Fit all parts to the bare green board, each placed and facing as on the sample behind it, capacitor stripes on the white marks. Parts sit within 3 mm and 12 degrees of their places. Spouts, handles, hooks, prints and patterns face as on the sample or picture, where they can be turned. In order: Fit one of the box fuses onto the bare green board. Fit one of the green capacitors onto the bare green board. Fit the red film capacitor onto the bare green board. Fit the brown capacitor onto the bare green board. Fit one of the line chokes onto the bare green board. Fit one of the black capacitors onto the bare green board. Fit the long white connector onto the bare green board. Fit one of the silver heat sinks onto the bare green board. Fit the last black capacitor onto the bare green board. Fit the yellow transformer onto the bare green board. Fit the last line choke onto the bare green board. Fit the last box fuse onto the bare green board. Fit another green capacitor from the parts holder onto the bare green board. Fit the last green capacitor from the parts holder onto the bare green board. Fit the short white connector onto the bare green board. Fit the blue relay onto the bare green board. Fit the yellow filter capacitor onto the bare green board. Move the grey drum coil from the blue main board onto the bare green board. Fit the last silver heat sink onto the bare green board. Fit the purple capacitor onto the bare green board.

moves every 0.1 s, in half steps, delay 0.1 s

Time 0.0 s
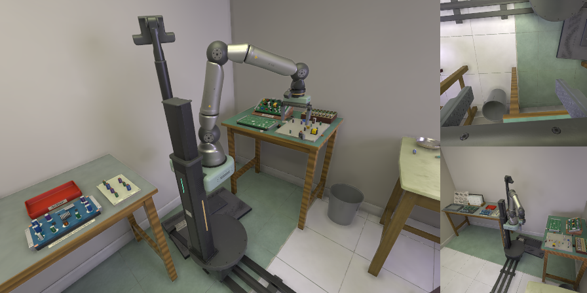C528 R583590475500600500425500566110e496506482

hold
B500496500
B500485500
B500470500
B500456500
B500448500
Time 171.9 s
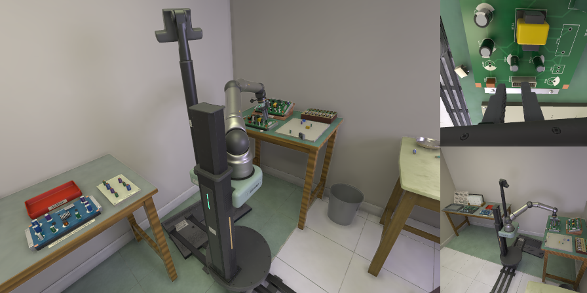C528 R578631600522597486553500585019e513555537

R577508407507442518504
R580514406504440519500
R579518408502440519500
R574520413498444518500
R566518421497450516500
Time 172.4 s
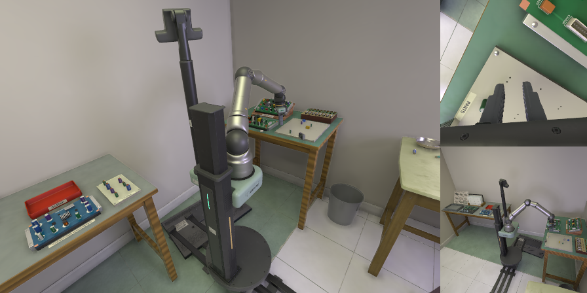C528 R600634575509600500501500600023e531538522

R547514446498464512500
R526508470499480506500e526506493
R508504489500492502500
hold
hold
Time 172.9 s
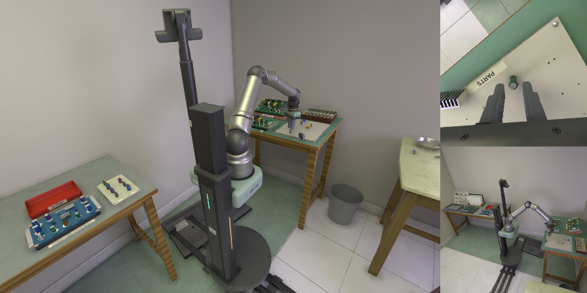C528 R610637562500600500472500596023e543538517

R500500500
R500502500
R500512500
R500522500
R500526498
R500526498
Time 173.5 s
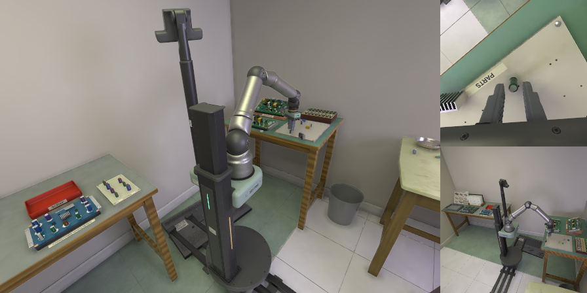C528 R610640562500600500473500596023e544539518

R500522500
R500516502
R500508500
R500502500
hold
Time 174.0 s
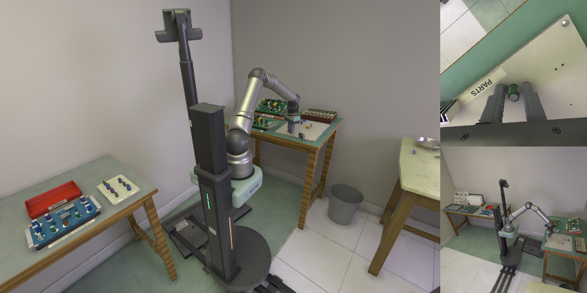C528 R610645562500600500473500596023e545541519

R500500500500500500477
R500500500
hold
hold
hold
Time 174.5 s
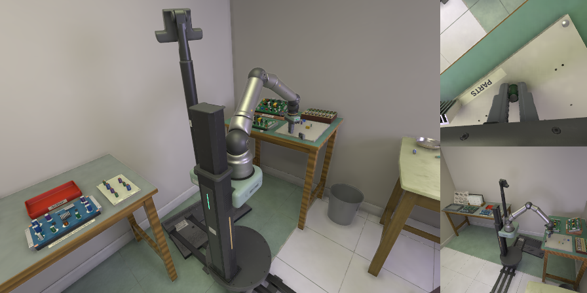C528 R610645562500600500473500596011e545541519

hold
R500496500
R500494500
R500492500
R500488500
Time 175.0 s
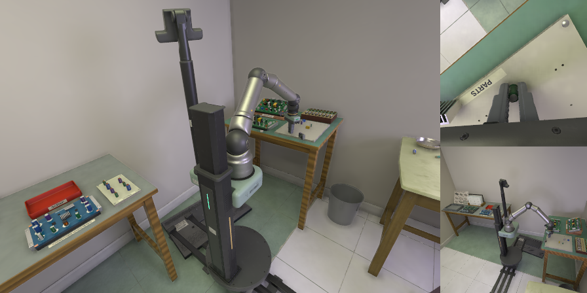C528 R610645562499600500473500596011e545541519

R500486500
R500484500
R500482500
hold
hold
hold
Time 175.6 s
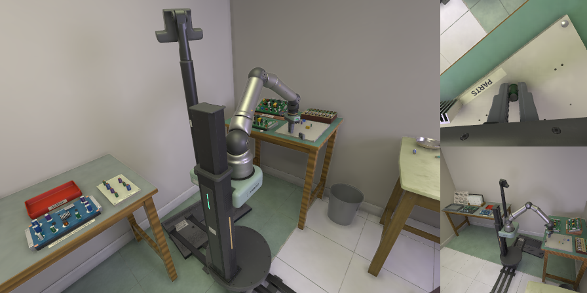C528 R610645562499600500473500596012e545541519

hold
hold
R500488502494500499500
R499488504487500495500
R499488506485500495500
